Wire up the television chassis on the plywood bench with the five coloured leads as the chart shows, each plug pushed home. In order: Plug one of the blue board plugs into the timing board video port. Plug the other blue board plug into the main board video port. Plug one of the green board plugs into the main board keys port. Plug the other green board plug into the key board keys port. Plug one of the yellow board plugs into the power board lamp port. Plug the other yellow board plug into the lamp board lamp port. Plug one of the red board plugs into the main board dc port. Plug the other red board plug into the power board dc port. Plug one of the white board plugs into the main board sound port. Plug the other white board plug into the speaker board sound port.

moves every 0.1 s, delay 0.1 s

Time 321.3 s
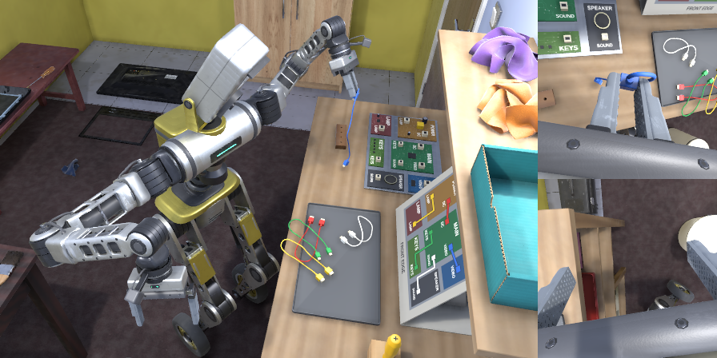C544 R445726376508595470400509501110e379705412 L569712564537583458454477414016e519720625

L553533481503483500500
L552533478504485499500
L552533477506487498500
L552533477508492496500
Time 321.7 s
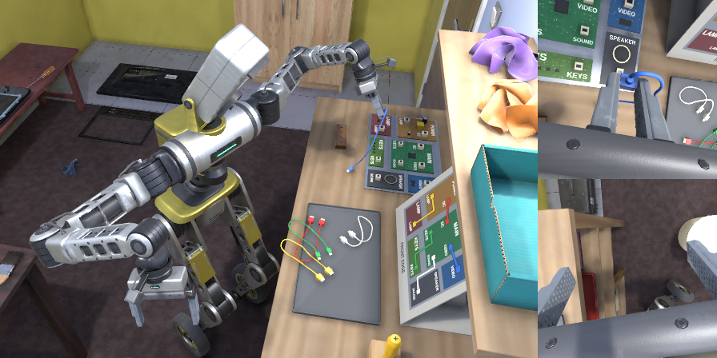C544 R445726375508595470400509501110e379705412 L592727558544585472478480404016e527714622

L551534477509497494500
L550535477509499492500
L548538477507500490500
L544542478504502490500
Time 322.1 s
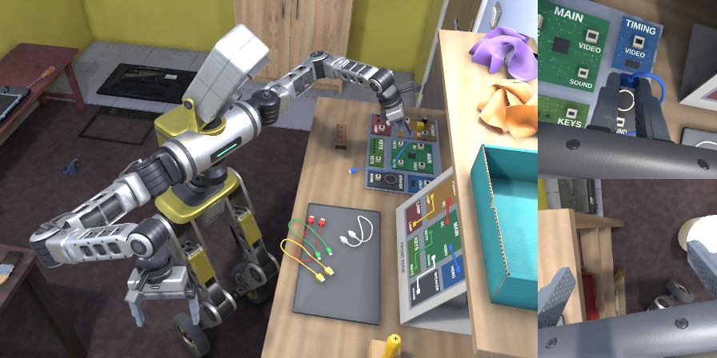C544 R445726375508595470400509501110e379705412 L614741549552584487485494401016e543713612

L539545480501503490500
L529544483500502493500
L518540486
L509532490500501499500
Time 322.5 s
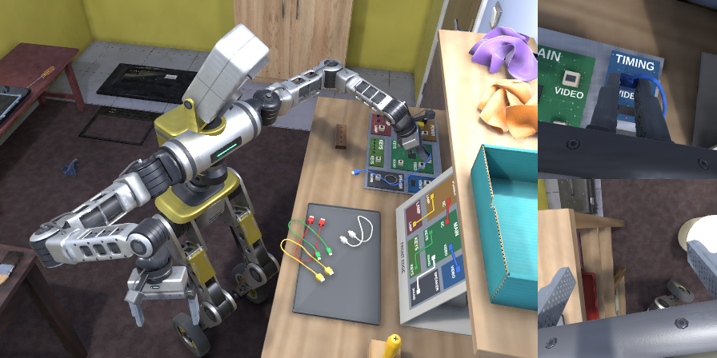C544 R445726375508595470400509501110e379705412 L631760542562578489483500401016e551716604

L504523493
L501512496
L500504498
hold
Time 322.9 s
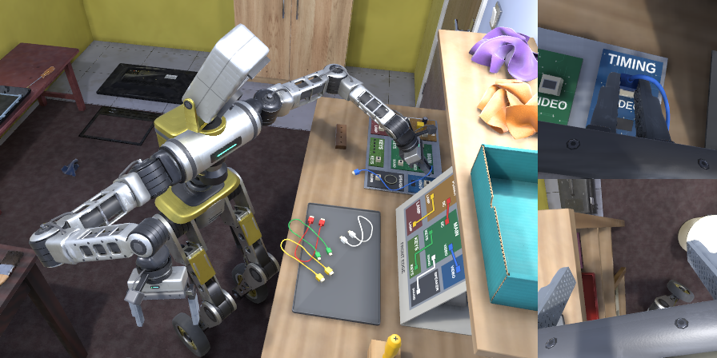C544 R445726375508595470400509501110e379705412 L634770539563577489482500402016e554718601

hold
L501505497
L501510494500501499500
L501512495
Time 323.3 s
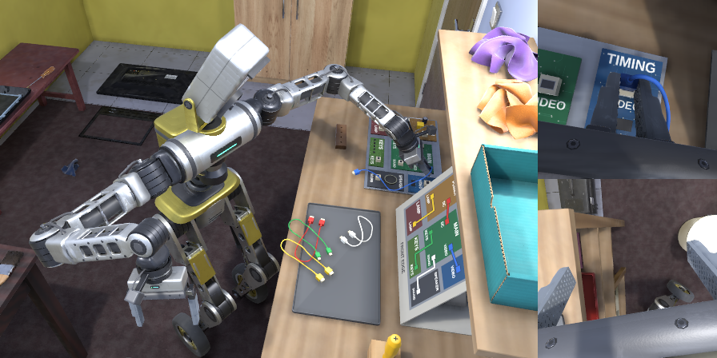C544 R445726375508595470400509501110e379705412 L634771539562577489482500402016e554719600

L501511497
L500508498
L500505499
hold
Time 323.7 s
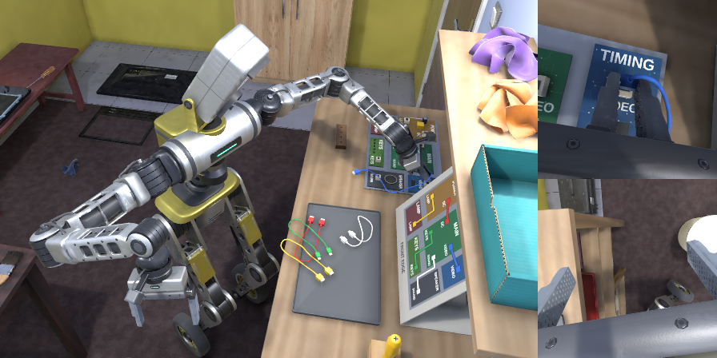C544 R445726375508595470400509501110e379705412 L634776537563577488481500402016e555720599

hold
hold
L500502500
L500504501
L499505501
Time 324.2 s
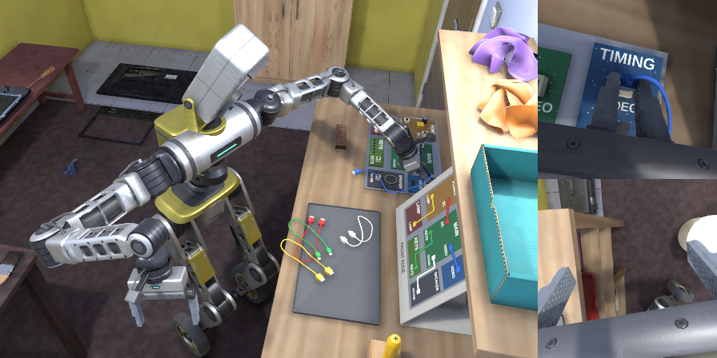C544 R445726375508595470400509501110e379705412 L634777537563577488481500402016e555720599

L500505500
L499508500
L499510500
L499514500
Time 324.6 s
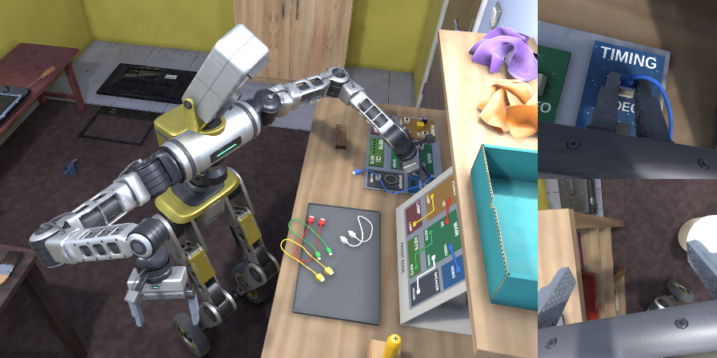C544 R445726375508595470400509501110e379705412 L634778537564576488481500402016e555720599

L499517500
L499515500
L499511500
L499507500
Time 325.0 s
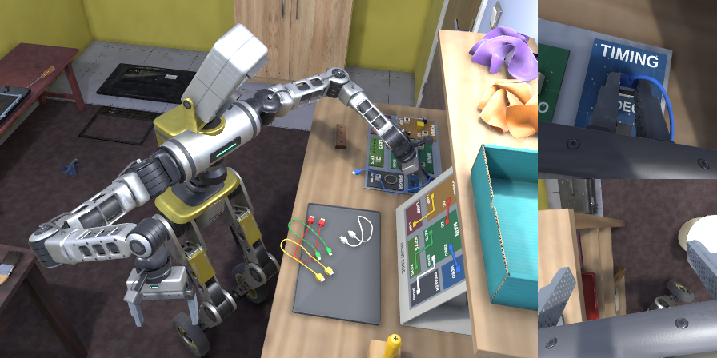C544 R445726375508595470400509501110e379705412 L634780537565575488481500402016e555721598

L499503500
L499501500
L499499500
hold
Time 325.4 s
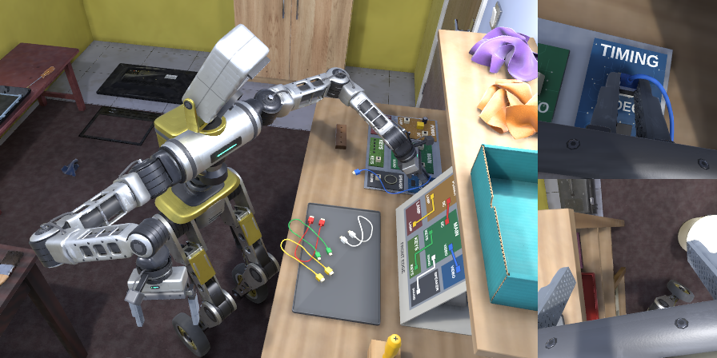C544 R445726375508595470400509501110e379705412 L634780537564576488481500402016e555721598

hold
L499499500500500501514
hold
L499499500500500500500
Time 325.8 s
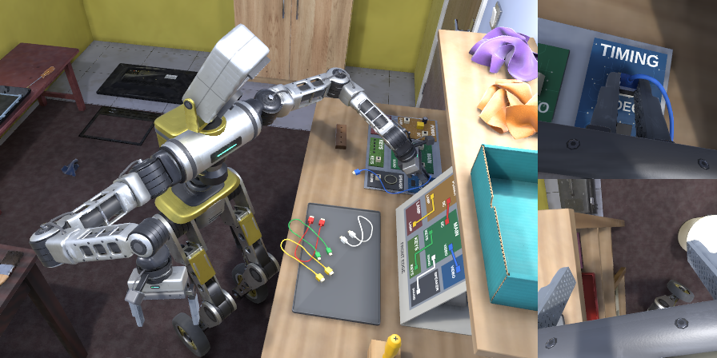C544 R445726375508595470400509501110e379705412 L634780537563577488481500402017e555721598

hold
L499497500
L496492501
L493487502
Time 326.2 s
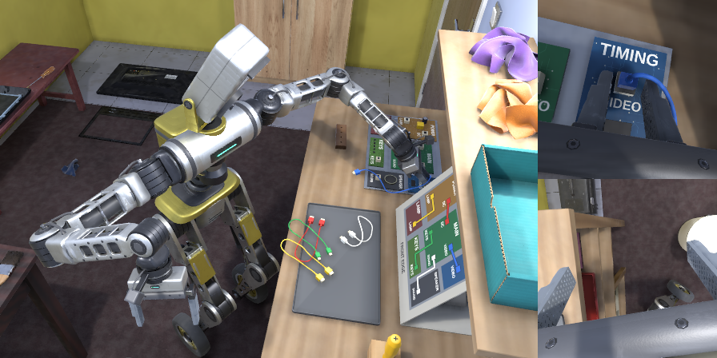C544 R445726375508595470400509501110e379705412 L634779537563577488481500402030e555720599

L492485502
L494489501
L497495500
hold
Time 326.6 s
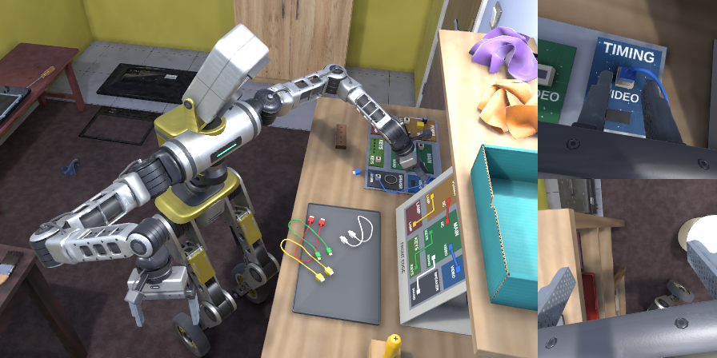C544 R445726375508595470400509501110e379705412 L631773538563577488481500402030e553719601

hold
hold
L494489501501500502530
L486477503502501505500
L478473505505502512500
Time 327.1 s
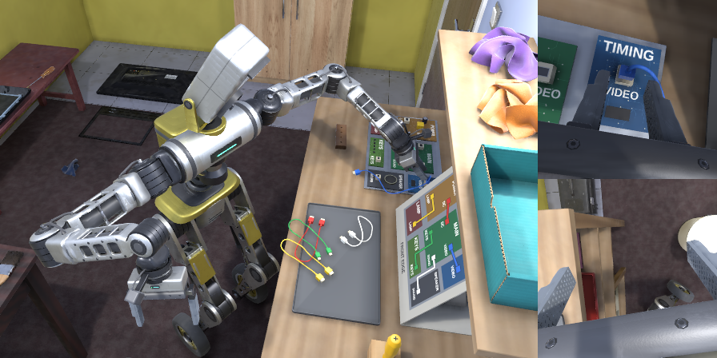C544 R445726375508595470400509501110e379705412 L630771538562578488481500402050e553718602

L472477506508502518500
L468486507509503522500
L466495508509504524500
L466500508508504524500
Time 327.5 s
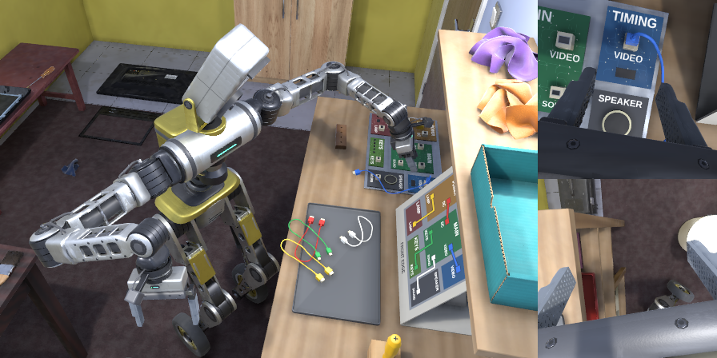C544 R445726375508595470400509501110e379705412 L618762541542591495477505403060e553716602

L467502509508504524500
L467503509508504524500
L466501509507504525500e507499492
L463498510507504525500e506499493
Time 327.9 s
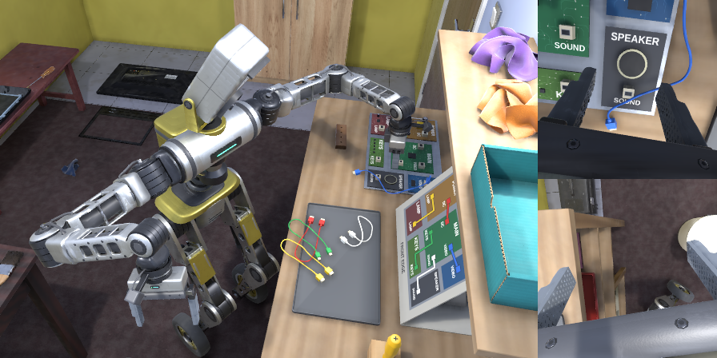C544 R445726375508595470400509501110e379705412 L603762544507600504469506405060e555717598

L462496512507504524500e504500496
L461496513505504522500e499500501
L463495512504503518500
L469495510503501511500
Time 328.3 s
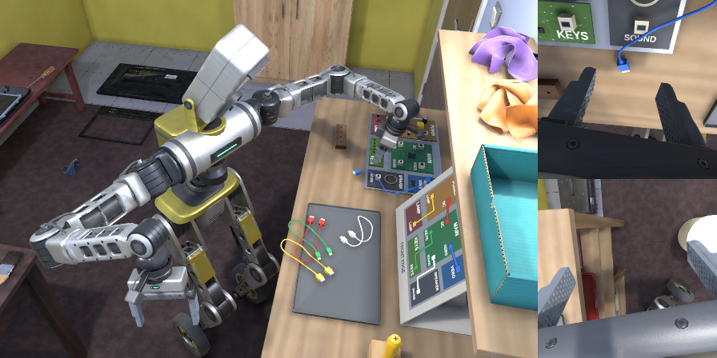C544 R445726375508595470400509501110e379705412 L587760549473595513462502408060e556717597

L477496508
L488498504
L496499501
L500500500
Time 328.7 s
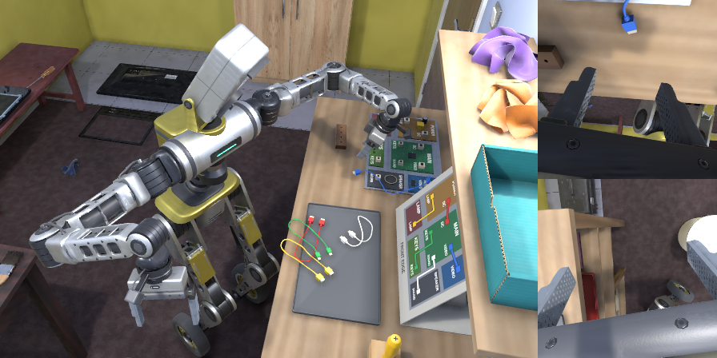C544 R445726375508595470400509501110e379705412 L577759552464592515461500408060e553716601

hold
hold
hold
L504505501498497500470
L508510503496493500500
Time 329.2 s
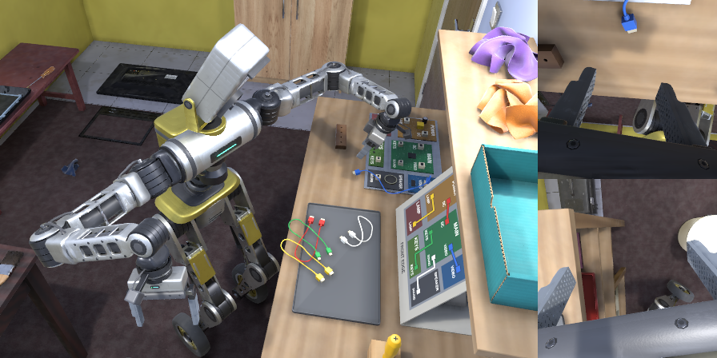C544 R445726375508595470400509501110e379705412 L577759552464592515461500408060e553716601

L510513504495487501500
L509514503496482504500
L508514502500480506500
L507513502503481508500
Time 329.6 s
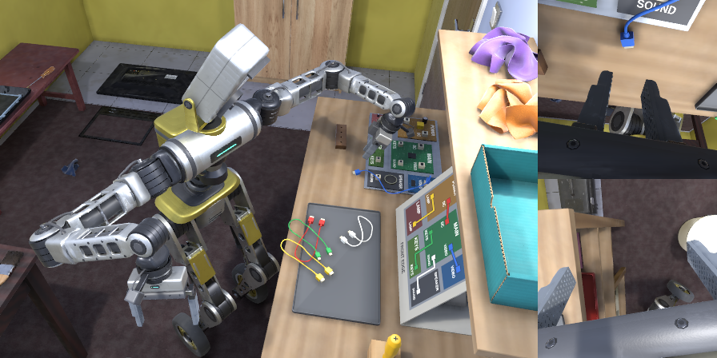C544 R445726375508595470400509501110e379705412 L581764554459591501483494402030e552716603

L506512502504483508500
L505511502504486507500
L505510501503489506500
L504508501502492504500
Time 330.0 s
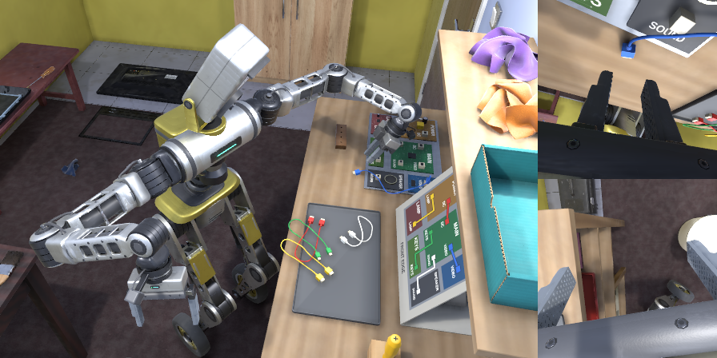C544 R445726375508595470400509501110e379705412 L584770555449586495507498400030e554717601

L502505501
hold
hold
hold
L495506499500500500500
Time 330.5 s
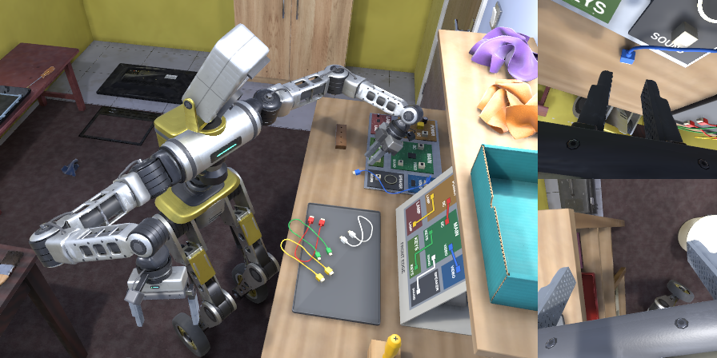C544 R445726375508595470400509501110e379705412 L584771555447585493512500401030e554718600

L489512498500500501500
L487514498
L488513499
L491510499
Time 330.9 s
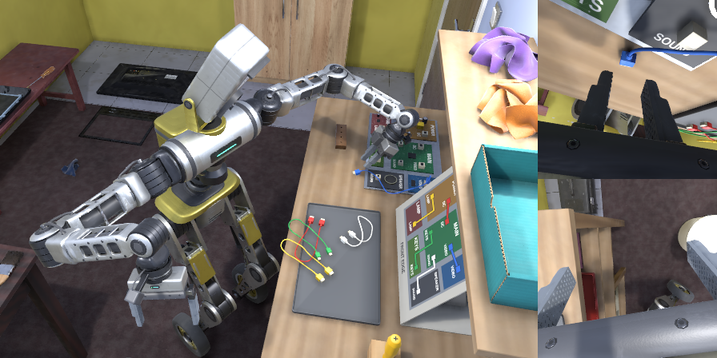C544 R445726375508595470400509501110e379705412 L581776554446584493512500401030e553718601

L494507499
hold
hold
hold
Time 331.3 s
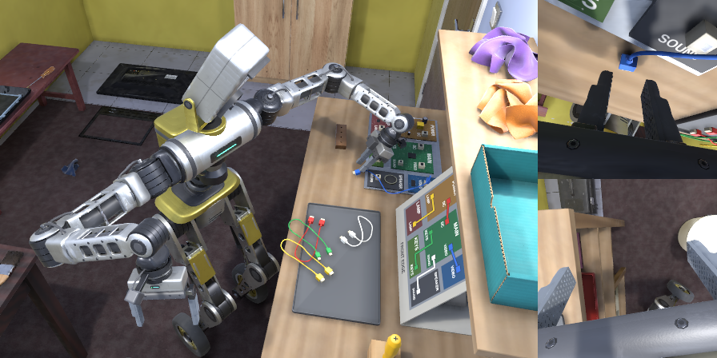C544 R445726375508595470400509501110e379705412 L578779554446584493512500401030e552718602

L499506500500500500497
L498513500
L498514500
L498512500
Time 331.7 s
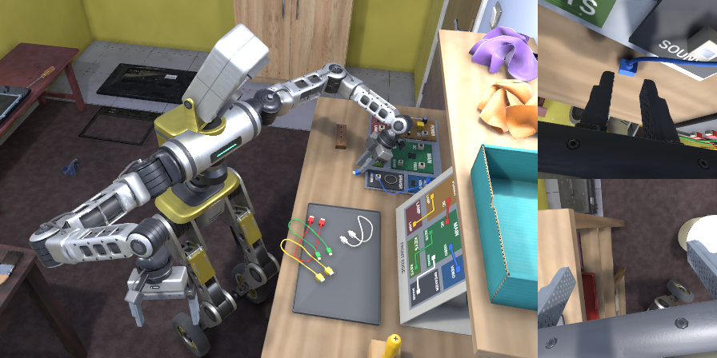C544 R445726375508595470400509501110e379705412 L577781554446584493512500401027e553718602

L499509500
L499505500
L500502500
hold
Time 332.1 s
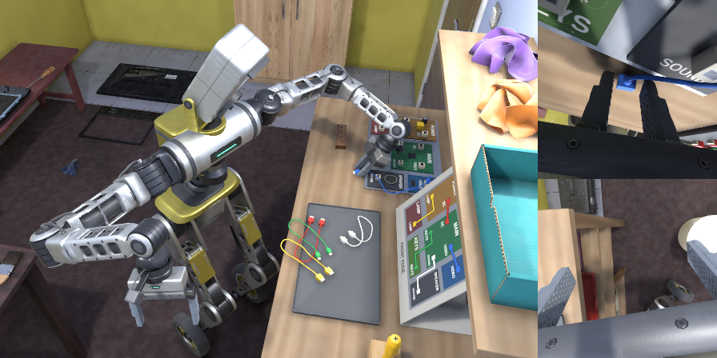C544 R445726375508595470400509501110e379705412 L577785554446584493512500401027e553719602

L500500500
hold
L500500500500500500473
hold
hold
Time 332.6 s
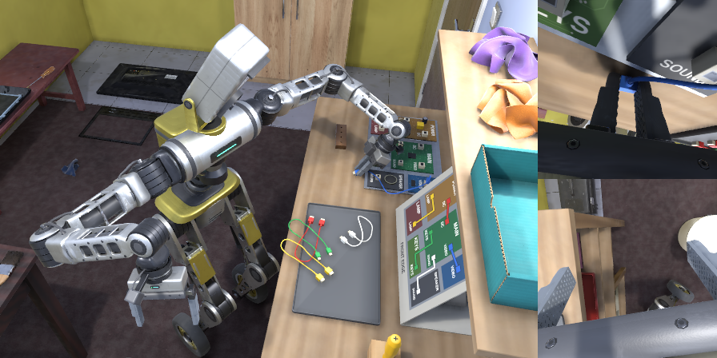C544 R445726375508595470400509501110e379705412 L577786554446584493512500401016e553719602

hold
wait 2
L500486500
L502471500500500499500
L508461501498500491500
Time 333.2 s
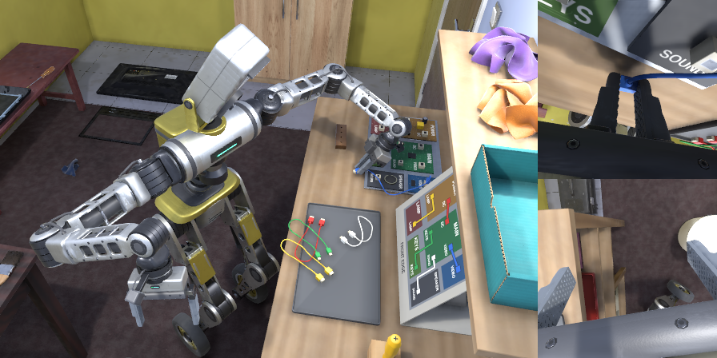C544 R445726375508595470400509501110e379705412 L577781554447584493512500401016e552719602

L513457501496500483500
L518458501495499478500
L521463501495499476500e484494516
L522468501496500478500e488497512
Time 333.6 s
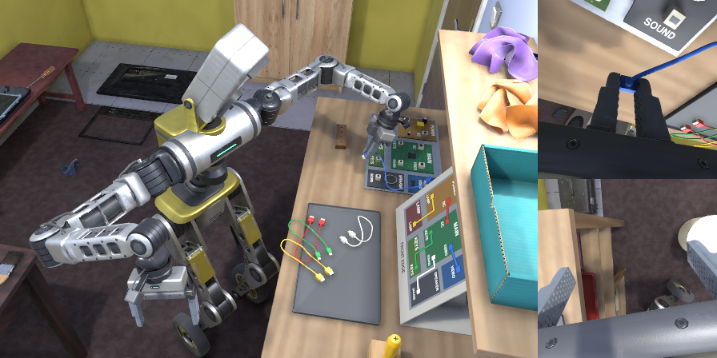C544 R445726375508595470400509501110e379705412 L583764554471595488512491401016e547714608

L521473501497500482500e492498508
L518478501498500486500e496499504
L514483501499500490500
L509490501
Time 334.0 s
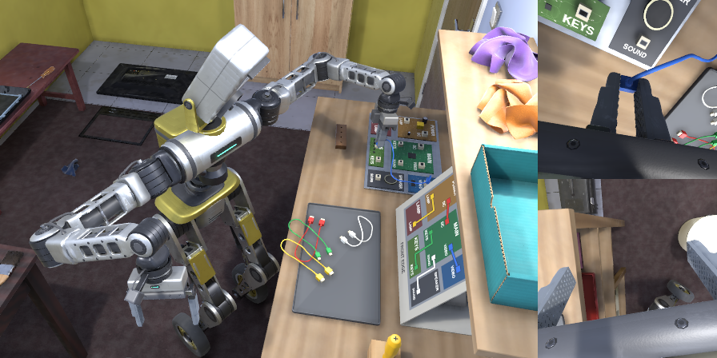C544 R445726375508595470400509501110e379705412 L592752555496599485509485402016e543713612

hold
hold
hold
hold
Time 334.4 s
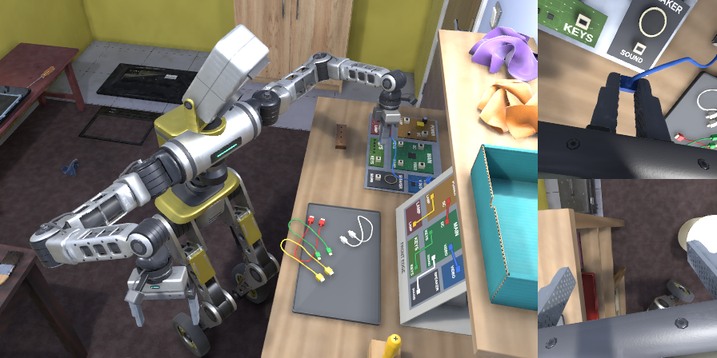C544 R445726375508595470400509501110e379705412 L593751555498599484508485402016e543713612

hold
R500495500e500495500 L500496500e499496501
R500488500e500487500 L500488500e499488501
R500481500e500481500 L500480500e500481500
R500476500e501478499 L500475500e500479500
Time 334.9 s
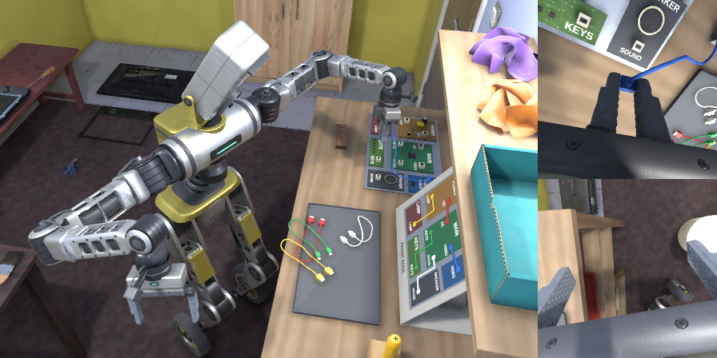C544 R445722375508595470400509501110e379703412 L593747555498599484508485402016e543711612

R500473500e502477499 L500473500e500479500
R500476500e501478500 L500476500e500479500
R500480500e500480500 L500481500e500481500
R500482500e500481500 L500482500e499481501
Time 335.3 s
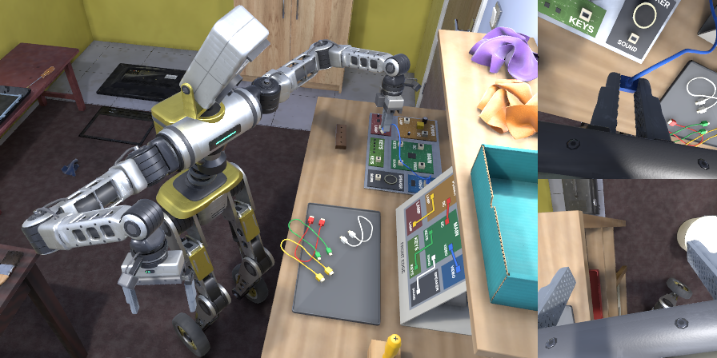C544 R445711375508595470400509501110e380693411 L593736555498599484508485402016e543701611

R500483500e499481500 L500482500e499480501
R500488500e498483501 L500488500e498481502
R500495500 L500495500
hold
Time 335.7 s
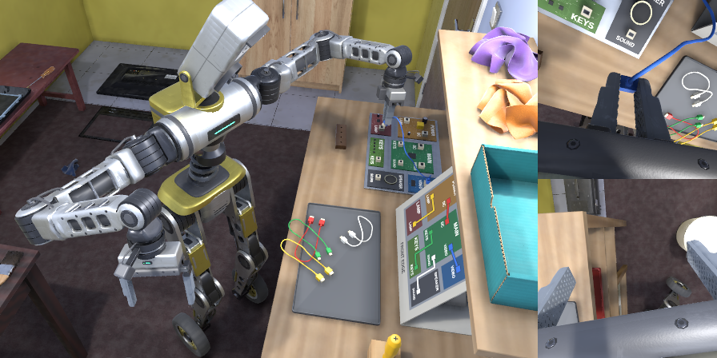C544 R445705375508595470400509501110e379685412 L593730555498599484508485402016e543693612

hold
hold
hold
L511508500500502495500
L523519502500503491500
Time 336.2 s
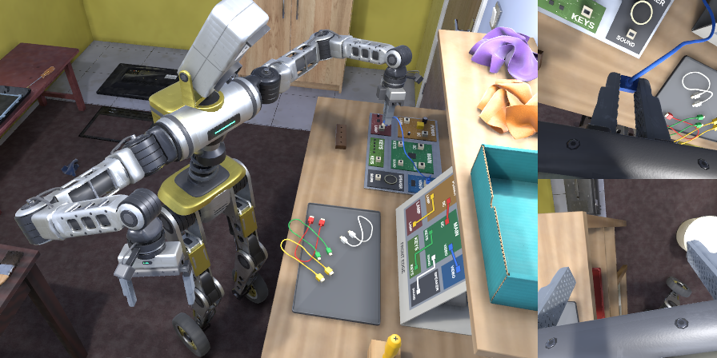C544 R445705375508595470400509501110e379685412 L593730555498599484508485402016e543692612

L533529504500504486500
L541533504500506480500
L545536507502505476500
L547537509504503475500
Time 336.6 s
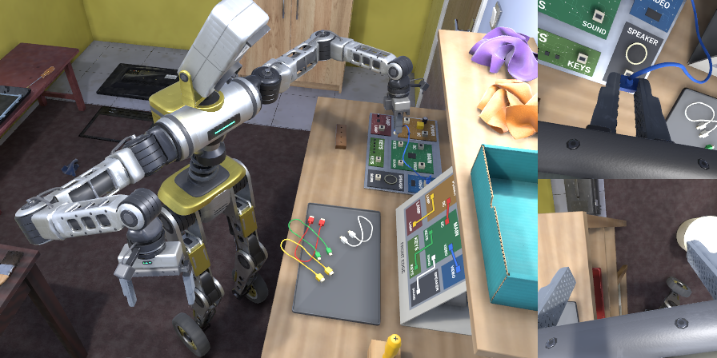C544 R445705375508595470400509501110e379685412 L607741557517597485498485401016e543692612

L546539510505503475500
L543539508505504475500
L534535504504505478500
L524529500502507483500
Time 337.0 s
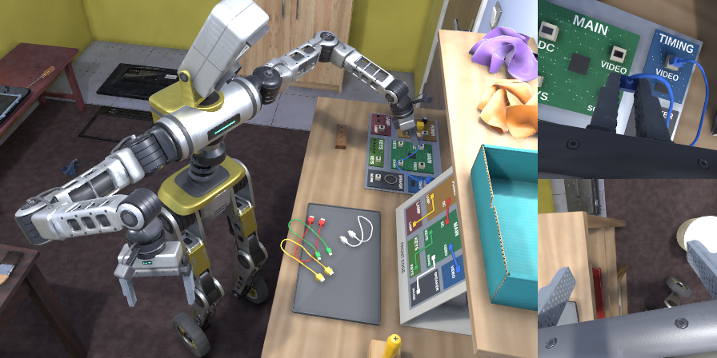C544 R445705375508595470400509501110e379685412 L627758561550586490489495401016e545693610

L516523498501506489500
L511518497500503495500
L507510498500501498500
L502504499
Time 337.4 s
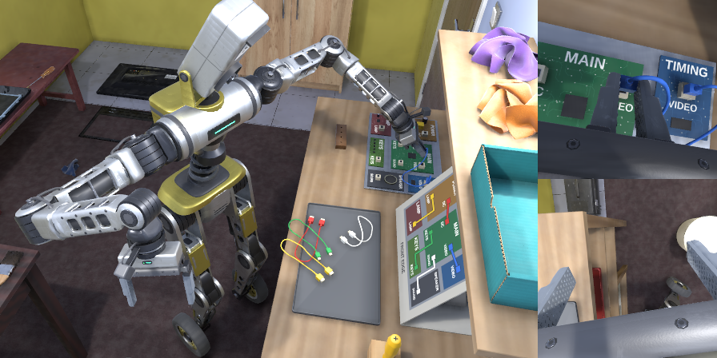C544 R445705375508595470400509501110e379685412 L635769560563576487481500402016e548696607

hold
hold
L500505500
L500511500
